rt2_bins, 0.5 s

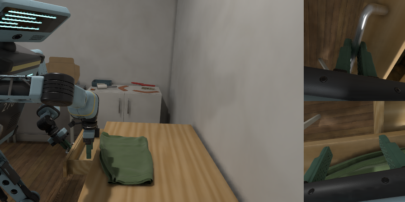R 433 -6 835, 0 0 -100, -10 100 0, 80. L 260 268 702, 62 0 -78, 78 0 62, 12. Base. Camera 631 -1014 1370, 8 96 -26, 100 -7 6

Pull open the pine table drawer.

0 128 128 128 128 128 128 70 88 128 127 128 128 128 255 128 128 128
